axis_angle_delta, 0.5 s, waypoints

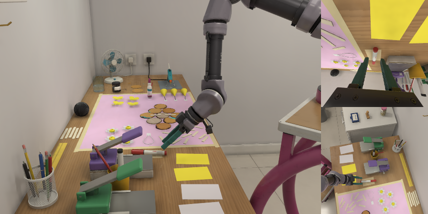R 728 190 51, 54 41 -73, -60 80 0, 35. Camera 85 936 562, 62 -70 -35, -75 -66 -1

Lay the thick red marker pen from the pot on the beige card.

position: -1.2 -0.9 7.9; rotation: -0.22 -0.95 0.24 0.1
